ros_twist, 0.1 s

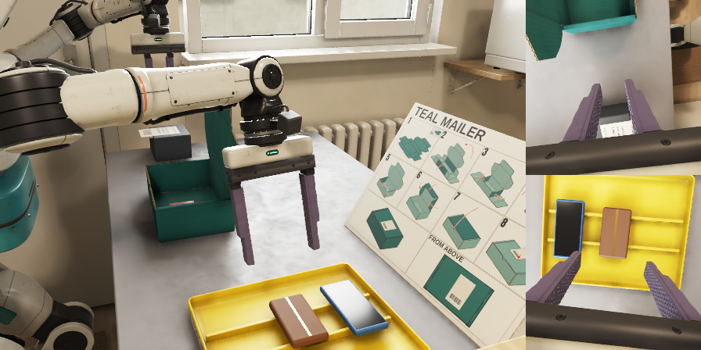R 542 -432 118, 6 -27 -96, -100 2 -7, 94. L 450 197 212, -1 -9 -100, -100 1 0, 35. Base. Camera 317 -999 500, 30 87 -39, 95 -32 0

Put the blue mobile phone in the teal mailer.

right_twist: {linear: {x: 0.177, y: -0.115, z: -0.028}, angular: {x: -0.14, y: -0.06, z: -0.02}}
right_gripper: {position: 0.094}
left_twist: {linear: {x: 0.000, y: 0.000, z: 0.000}, angular: {x: 0.00, y: 0.00, z: 0.00}}
left_gripper: {position: 0.035}
cmd_vel: {linear: {x: 0.000, y: 0.000}, angular: {z: 0.00}}
